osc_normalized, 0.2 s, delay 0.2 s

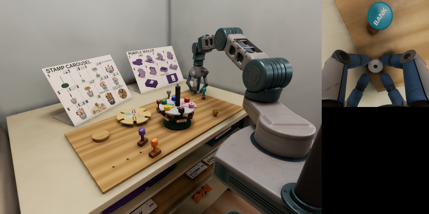R 674 -307 37, 0 0 -100, 88 48 0, 40, tips 0 -30 158, 29 0 157, 0 30 157, -29 0 158. Base. Camera -85 543 452, 73 -53 -43, -60 -80 -2

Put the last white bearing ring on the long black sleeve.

[-0.002, -0.004, 0.000, 0.000, 0.000, 0.000, 0.49, 0.000, 0.000, 0.000, 0.000, 0.000, 0.000, 0.000, 0.000, 0.000, 0.000, 0.000, 0.000, 0.000, 0.000, 0.000]
